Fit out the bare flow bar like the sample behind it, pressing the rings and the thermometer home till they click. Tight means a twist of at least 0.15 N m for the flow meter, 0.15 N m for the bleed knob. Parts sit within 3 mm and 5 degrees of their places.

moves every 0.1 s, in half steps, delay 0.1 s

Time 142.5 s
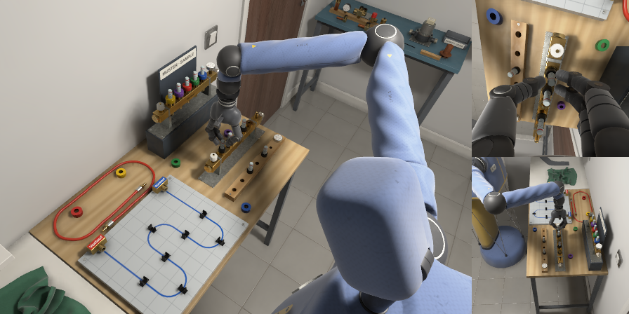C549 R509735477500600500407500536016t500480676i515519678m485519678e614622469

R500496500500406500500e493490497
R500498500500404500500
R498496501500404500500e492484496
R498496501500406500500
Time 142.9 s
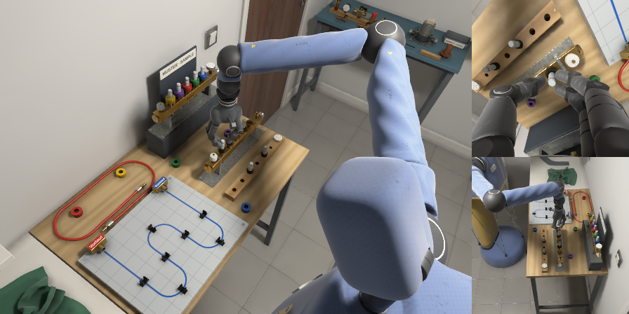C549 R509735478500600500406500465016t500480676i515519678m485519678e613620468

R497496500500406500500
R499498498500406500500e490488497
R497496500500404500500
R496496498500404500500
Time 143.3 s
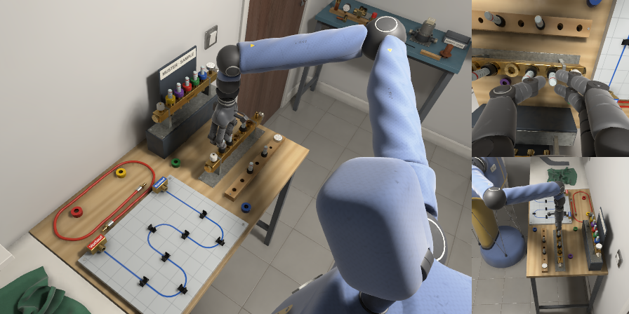C549 R509735479500600500452500412016t500480676i515519678m485519678e611616467

R496498495500406500500e488486497
R495496496500406500500
R496494498500406500500
R498496497500404500500e491484494
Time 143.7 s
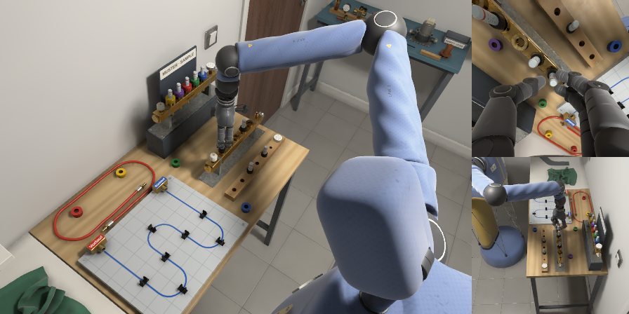C549 R508735479500600500522500402016t500480676i515519678m485519678e609612466

R499498496500402500500
R498496494500402500500e488480494
R498496494500402500500
R497496492500400500500
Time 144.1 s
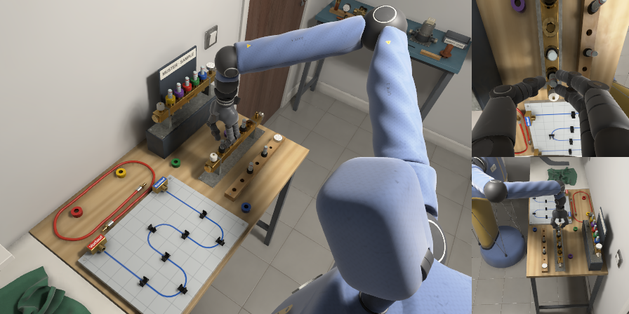C549 R508735478500600500582500442016t500480676i515519678m485519678e607607464

R500496493500400500500e490482493
R500496493500400500500
R500496493500402500500e489480491
R501498494498402501500
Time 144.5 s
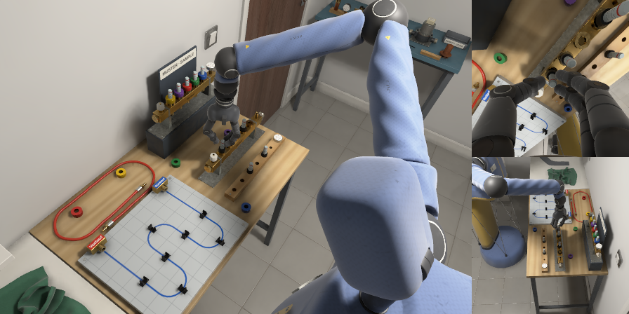C549 R507735478500600500599500514016t500480676i515519678m485519678e605602463

R502496496498402501500e489480491
R502496496500402500500
R504496495500400500500
R504498495500400500500
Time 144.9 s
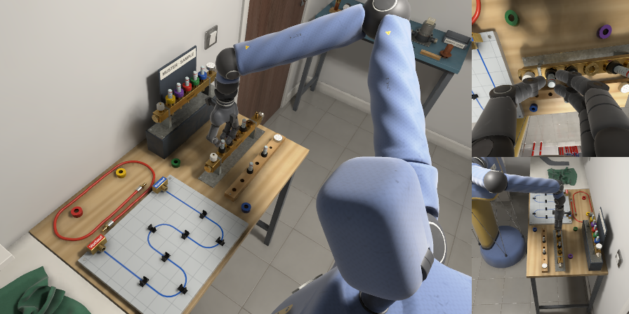C549 R508735477500600500563500578016t500480676i515519678m485519678e603596460

R502496496500414500500e486480491
R502496496500450500500
hold
hold
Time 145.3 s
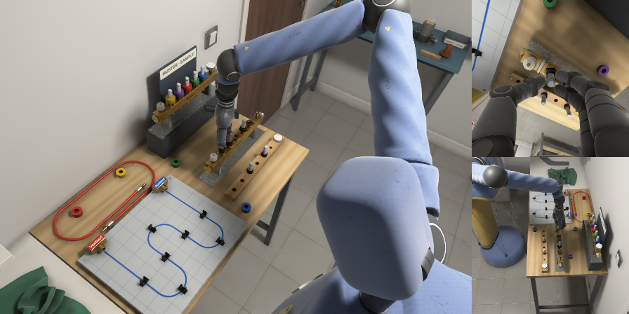C549 R508735477500600500509500600016t500480676i515519678m485519678e601592458

Rt500501500i500498500m500499500e502514506
R500496497500502500500t500504500i500495500m500496500e504520509
R500498497500504500500i500495500m500496500e503518508
Rt500504500i500495500m500495500e499512506
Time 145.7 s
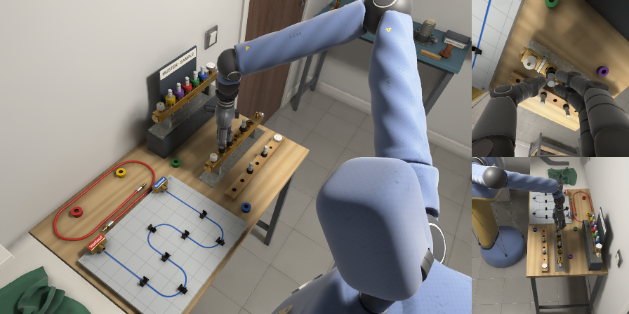C549 R508735477500600500509500600013t500481676i515517678m485517678e602593459

R498496497502504499500t500499500i500495500m500495500
R498496497500508500500i500495500m500495500
R498498497500514500500i500495500m500495500
R500498497500524500500t500503499i500499499m500498499
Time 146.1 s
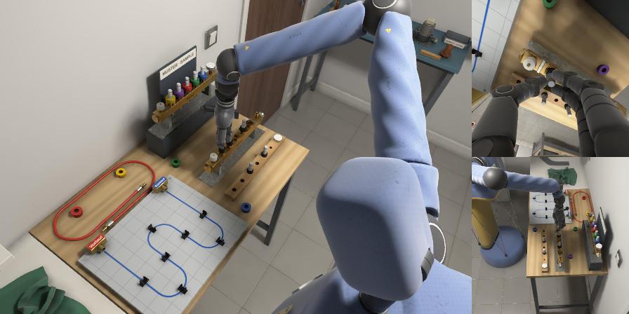C549 R508735477500600500513500599007t500482676i515511678m485513678e602594459

R498498497500546500500t500508498i500497498m500495498
R498496497500568500500t500512496i500494496m500492496
R497496500502584499500t500509497i500495498m500493497e507524513
R497496500503594500500t500509496i500494498m500491496
